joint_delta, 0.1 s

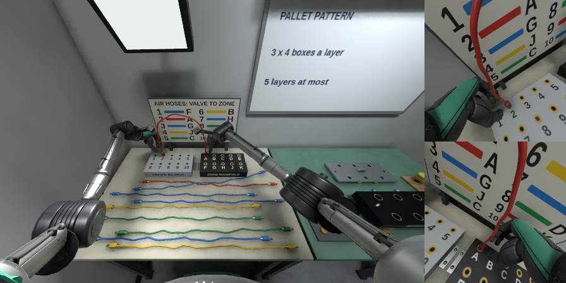R joints 54 5 -54 53 28 -54 40, 635 13 99, -2 17 -98, 100 8 0, 18, tips 15 30 125, 24 63 125, 6 63 125, -10 40 66, -21 39 60. L joints 39 17 -3 60 31 -66 -9, 632 290 105, -4 -18 -98, -100 8 3, 18, tips 15 -30 124, 24 -63 125, 7 -63 125, -10 -40 66, -21 -39 59. Torso joints 398. Base. Head 0 40. Camera 91 0 616, 76 0 -65, 0 -100 0

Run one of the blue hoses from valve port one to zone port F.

R462561489651471424550501t500500500i500500500m500500500r500500500l500500500 L422526511637493450533501t500500500m500500500r500500500l500500500 B500500500
